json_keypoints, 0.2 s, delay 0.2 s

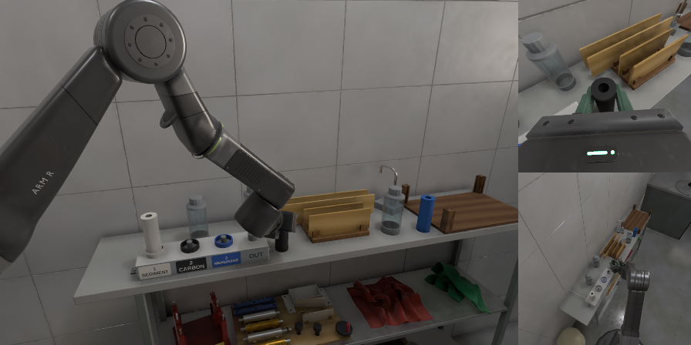R 445 -569 79, 72 -44 -53, -52 -86 0, 36. Base. Camera -281 -372 500, 92 -17 -34, -20 -98 -3
{"arm": {"points": [357.6, -515.8, 142.5, 459.1, -544.7, 78.9, 429.9, -592.9, 79.2]}, "base": [0.0, 0.0, 0.000]}

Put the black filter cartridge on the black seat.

{"arm": {"points": [357.5, -514.4, 167.4, 457.0, -546.8, 104.0, 432.0, -588.2, 104.2]}}
